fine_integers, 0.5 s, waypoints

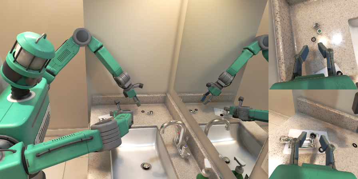R 456 298 916, -18 89 -43, 98 20 0, 42. L 615 375 933, 52 3 -85, 2 -100 -3, 31. Base. Camera 343 -785 1636, 18 87 -45, 98 -17 6
45634,29807,91603,-13421,-16449,-8479,4195,61456,37525,93316,-29934,-217,-8494,3090,0,0,0

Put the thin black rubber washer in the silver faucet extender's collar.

45659,29646,91655,-13412,-16433,-8492,4199,63237,37347,91905,-27470,-8775,-7407,3091,-5,-37,-1
